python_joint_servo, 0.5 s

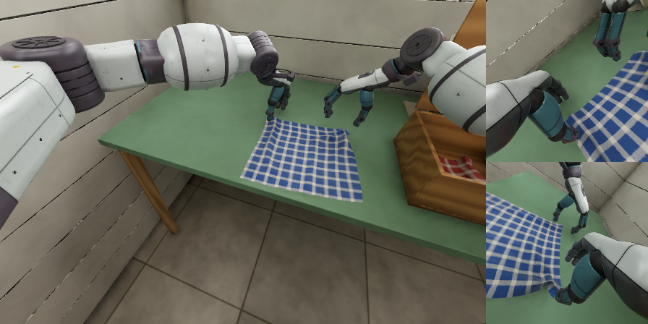R joints 113 33 -69 67 99 -71 -43, 917 -134 59, -1 0 -100, 32 95 0, 75, tips 21 10 153, 30 106 154, 6 106 154. L joints 125 36 -93 85 67 -57 41, 923 100 37, -1 0 -100, -96 27 1, 75, tips 21 -10 153, 30 -106 155, 6 -106 154. Torso joints 291. Base. Camera 252 24 441, 66 21 -72, 30 -95 0
right.servo_j([1.977, 0.579, -1.197, 1.172, 1.734, -1.245, -0.743])
right.gripper.move(0.075)
right.move_thumb(0.021, 0.010, 0.153)
right.move_index(0.030, 0.106, 0.154)
right.move_middle(0.006, 0.106, 0.154)
left.servo_j([2.177, 0.627, -1.624, 1.489, 1.164, -0.993, 0.716])
left.gripper.move(0.075)
left.move_thumb(0.021, -0.010, 0.153)
left.move_index(0.030, -0.106, 0.155)
left.move_middle(0.006, -0.106, 0.154)
torso.move(0.291)
base.move(0.000, 0.000, 0.000)

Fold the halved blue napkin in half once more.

right.servo_j([2.038, 0.707, -1.241, 1.442, 1.627, -1.169, -0.331])
right.move_index(0.030, 0.105, 0.155)
left.servo_j([2.229, 0.614, -1.609, 1.458, 1.225, -1.029, 0.674])
left.move_index(0.030, -0.106, 0.154)
